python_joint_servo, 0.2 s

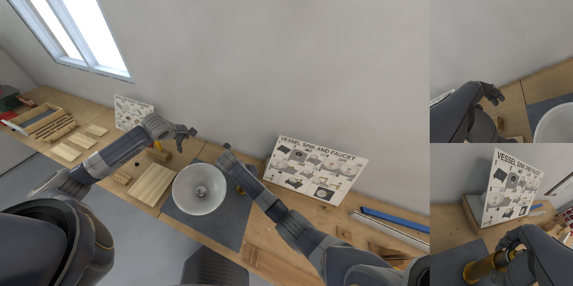R joints 0 30 -50 76 -12 -112 111, 469 -99 1018, 1 0 -100, 32 -95 0, 30, tips 15 24 124, 23 69 126, 2 69 125, -10 42 56, -22 42 51. L joints 56 62 -82 106 39 -78 44, 521 213 1173, 0 0 -100, -100 0 0, 69, tips 15 -5 125, 24 -88 126, 6 -88 125, -10 -40 66, -21 -39 60. Torso joints 821. Base. Camera 113 13 1679, 64 8 -76, 13 -99 0
right.servo_j([-0.006, 0.528, -0.866, 1.323, -0.212, -1.950, 1.939])
right.gripper.move(0.030)
right.move_thumb(0.015, 0.024, 0.124)
right.move_index(0.023, 0.069, 0.126)
right.move_middle(0.002, 0.069, 0.125)
right.move_ring(-0.010, 0.042, 0.056)
right.move_little(-0.022, 0.042, 0.051)
left.servo_j([0.980, 1.088, -1.429, 1.849, 0.683, -1.355, 0.774])
left.gripper.move(0.069)
left.move_thumb(0.015, -0.005, 0.125)
left.move_index(0.024, -0.088, 0.126)
left.move_middle(0.006, -0.088, 0.125)
left.move_ring(-0.010, -0.040, 0.066)
left.move_little(-0.021, -0.039, 0.060)
torso.move(0.821)
base.move(0.000, 0.000, 0.000)

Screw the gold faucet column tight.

right.servo_j([-0.063, 0.565, -0.808, 1.260, -0.171, -2.015, 2.053])
right.gripper.move(0.015)
right.move_thumb(0.019, 0.071, 0.101)
right.move_index(0.020, 0.040, 0.114)
right.move_middle(0.005, 0.045, 0.114)
right.move_ring(-0.010, 0.043, 0.056)
right.move_little(-0.021, 0.041, 0.052)
left.servo_j([0.982, 1.087, -1.430, 1.855, 0.681, -1.357, 0.776])
left.move_thumb(0.015, -0.004, 0.125)
left.move_middle(0.006, -0.089, 0.125)
left.move_ring(-0.010, -0.041, 0.066)
